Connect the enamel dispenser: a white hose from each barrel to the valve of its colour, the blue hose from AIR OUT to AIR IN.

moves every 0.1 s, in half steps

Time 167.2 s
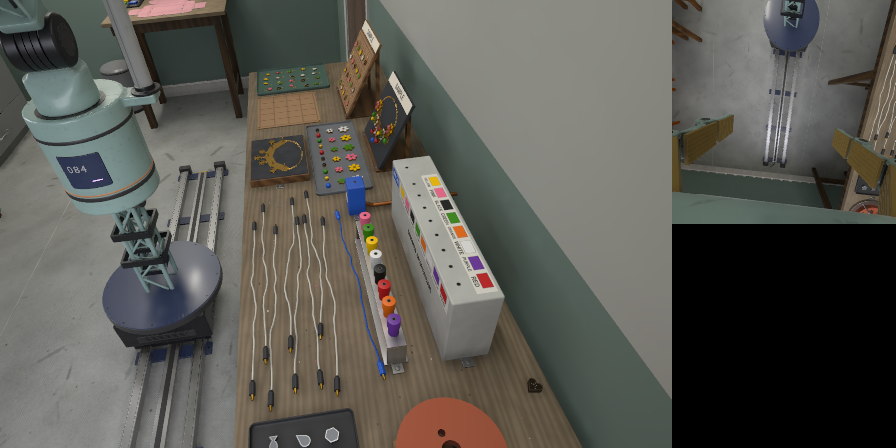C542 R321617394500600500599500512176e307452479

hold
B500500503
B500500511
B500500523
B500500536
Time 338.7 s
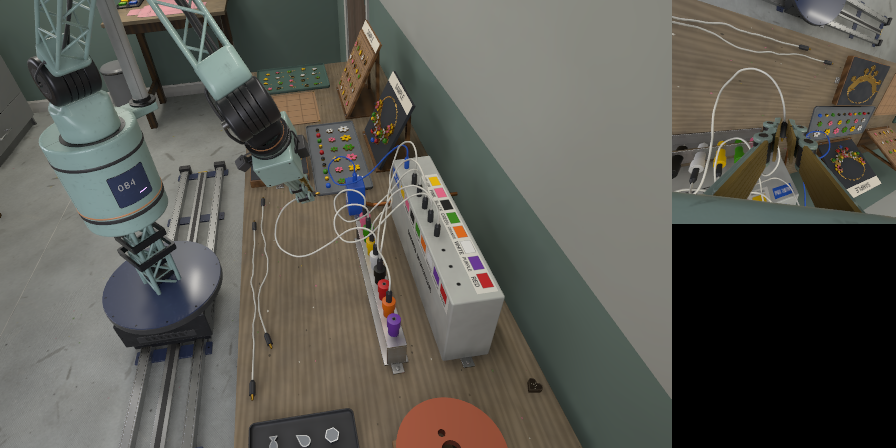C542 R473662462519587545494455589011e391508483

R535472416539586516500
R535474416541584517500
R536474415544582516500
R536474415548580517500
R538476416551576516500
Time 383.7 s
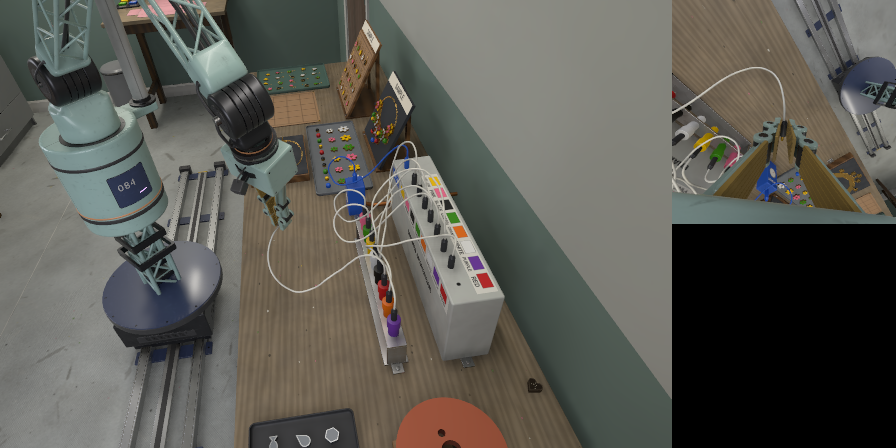C542 R459667445504596527425485564011e389508480

R541476434525590505500
R538474434525590505500
R538474434528588507500
R541474434533586508500
R541476434535584507500
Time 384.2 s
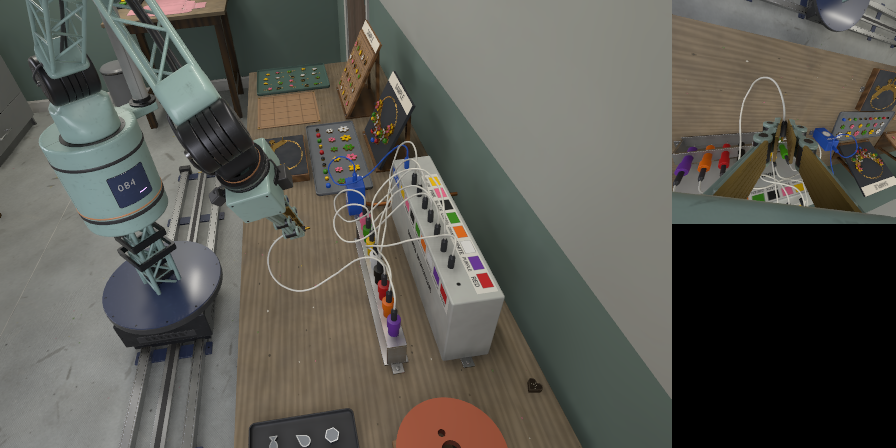C542 R469659428523589539493462592011e385516466

R541478434538584506500
R540476435543582506500
R541476434545580506500
R546478437548578505500
R550480439551576504500
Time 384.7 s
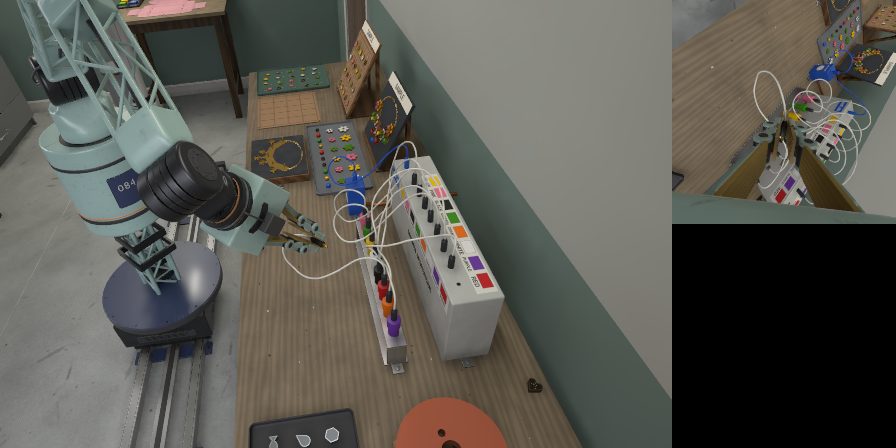C542 R480653411546576546554435553011e381526452

R556482445555572505500
R559484447558570504500
R565486452561568503500
R568490454563564500500
R572494461566560499500
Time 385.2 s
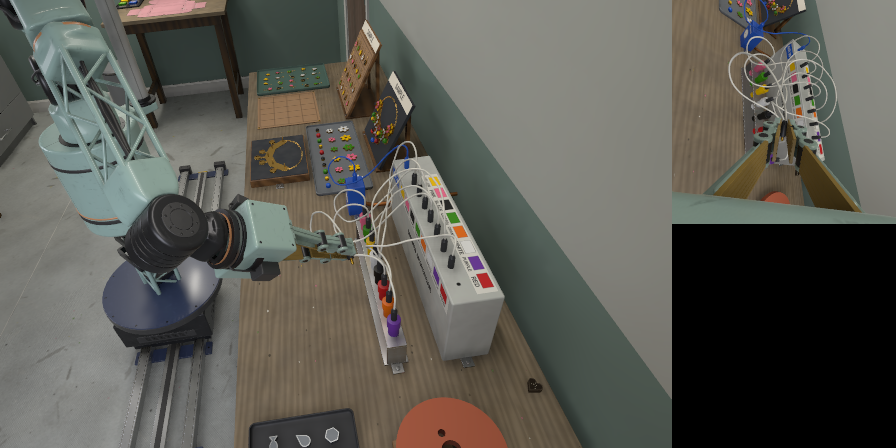C542 R496648398569556546570432478011e380539442

R574496465569558497500
R577496468572554496500
R579496468574550492500
R585498469575544491500
R590502469573538490500
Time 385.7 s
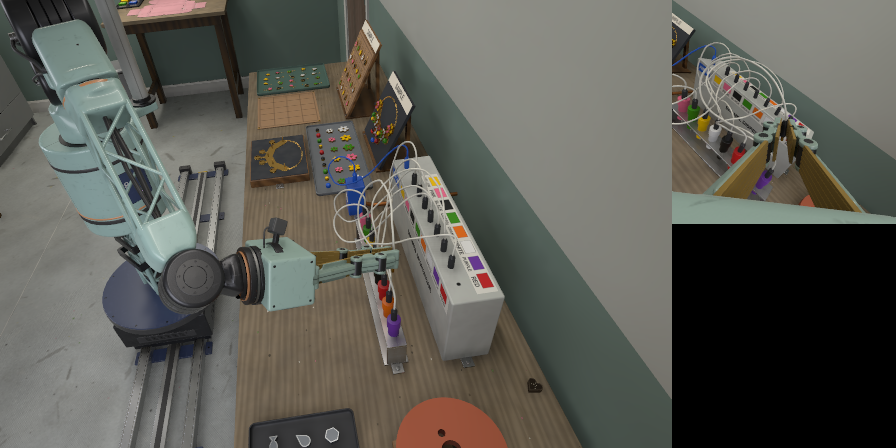C542 R516646390588528539546469417011e386555436

R595510472563530488500
R595516479548524489500
R589522490528516491500
R574526500513510494500
R554526504
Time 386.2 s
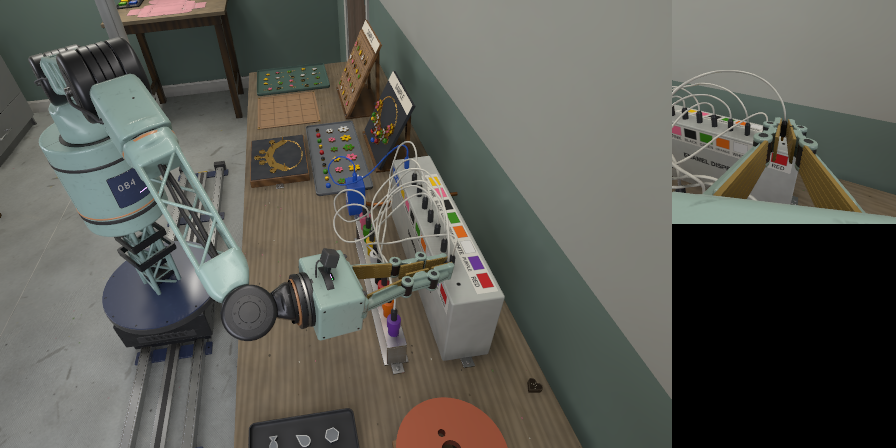C542 R539650385594510532533499405011e398577436

R538524506
R521516503
R508508502
hold
hold
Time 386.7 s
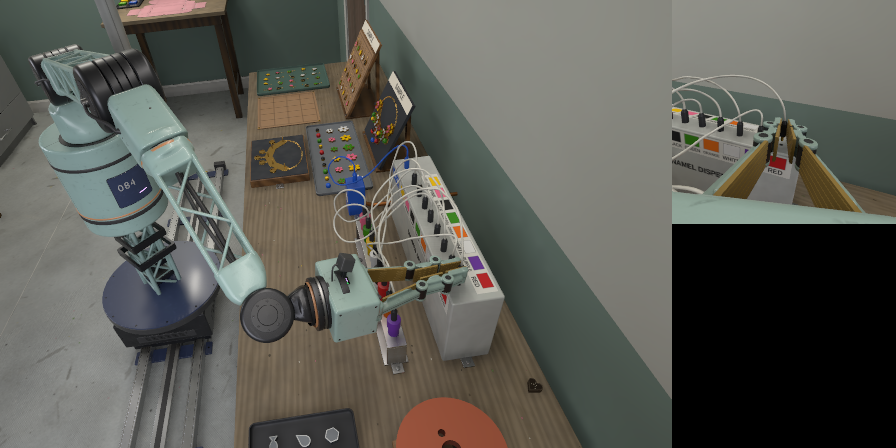C542 R544653386595509530530499405011e401581437

R500502500502500501500
hold
hold
hold
R502506501
R502512501
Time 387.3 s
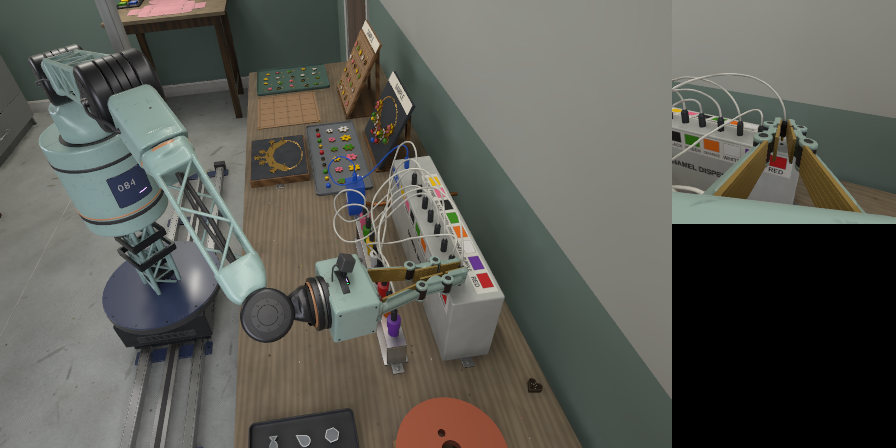C542 R544654386595509530530500405011e401581437

R503518499
R500518500
R500520500499500502500
R502524501498500503500
R502528501499500506500
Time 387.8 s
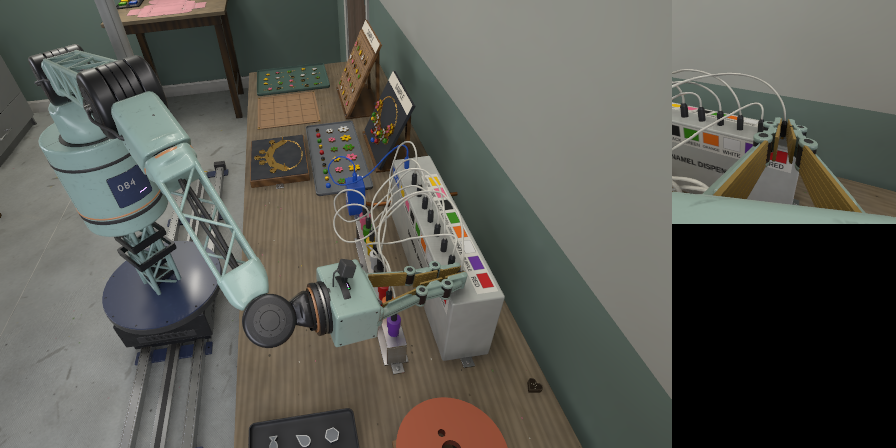C542 R544657386595509530531500405011e401584436

R502534501499502506500
R502538501498502508500
R502540501
R503534499
R503534499498500511500
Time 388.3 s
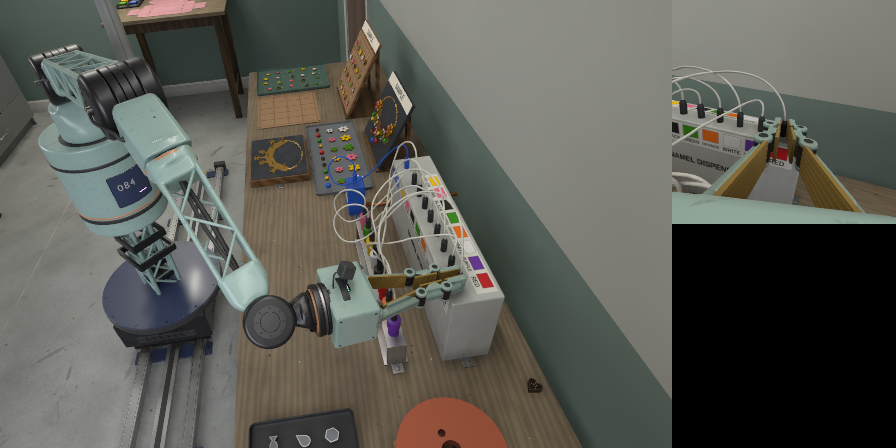C542 R544658386595509530530499405011e402585436

hold
hold
R502522501500500504500
R502512501501500503500
R502504501501500503500
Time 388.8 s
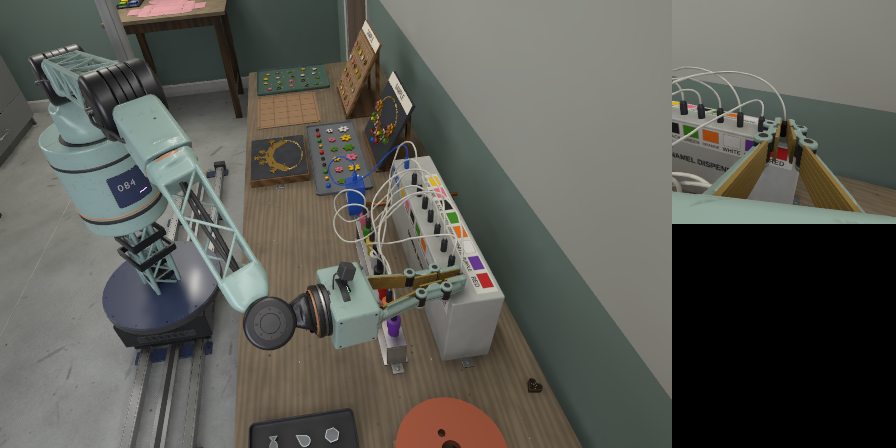C542 R544658386595509530530500405011e401585436

R502498501499500502500
R502496501
hold
hold
R500496500500500500515
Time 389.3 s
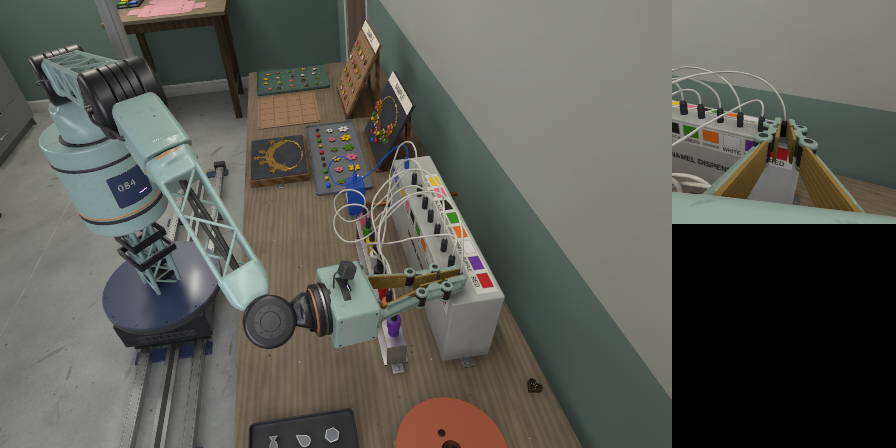C542 R544658386595510530530500405011e401584436

hold
hold
R500500500
hold
hold
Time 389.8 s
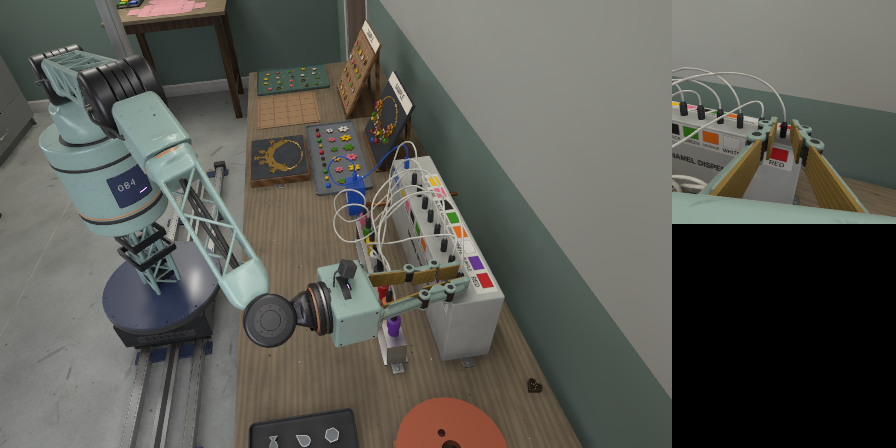C542 R544658386595510530530500405026e401584436

R490498497
R471490490
R447482483
R429476479
R418474478
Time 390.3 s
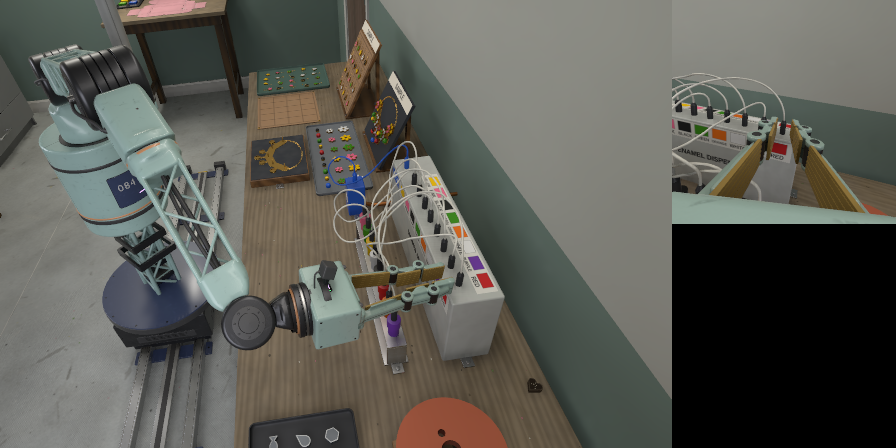C542 R535655383595509529529500404026e396577434

R411472478
R408472479500496500514
R409472481
R411470482502496501526
R417472484
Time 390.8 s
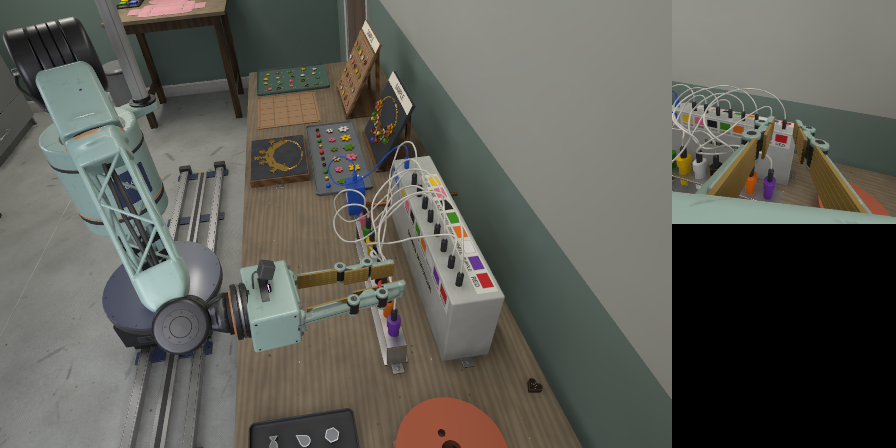C542 R511648378595509528529500404045e382563430

R427476485500496500515
R441482486
R458486492
hold
hold
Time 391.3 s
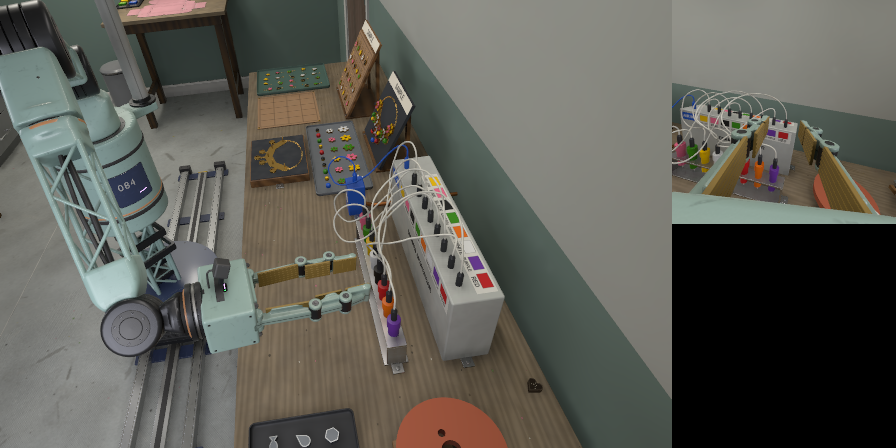C542 R498643376595509529529500404060e374557428

R503502499
hold
hold
hold
hold
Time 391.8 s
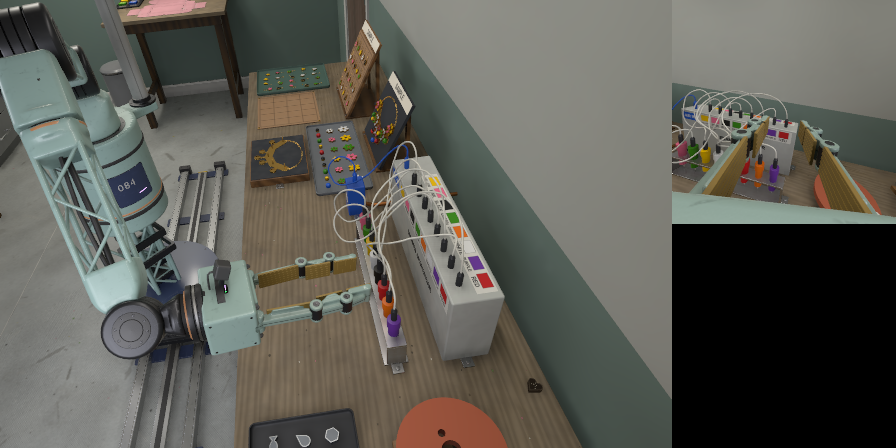C542 R498643376595509530530500405060e374558427

hold
hold
hold
hold
hold
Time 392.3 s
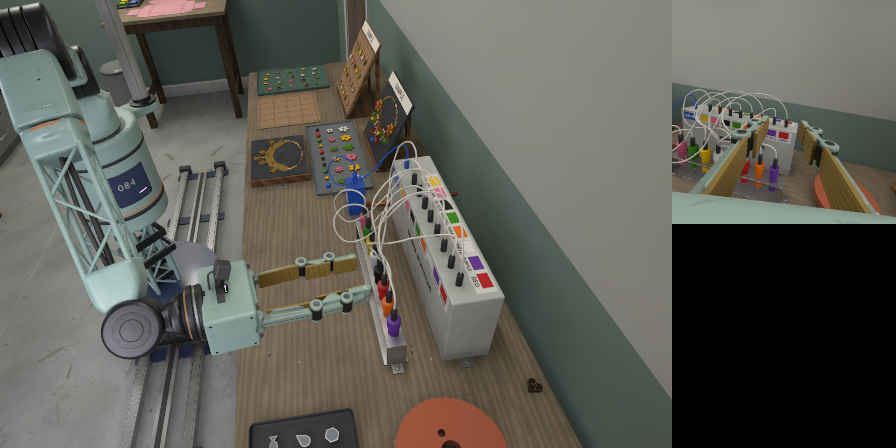C542 R498643376595509530530500405060e374558427

done
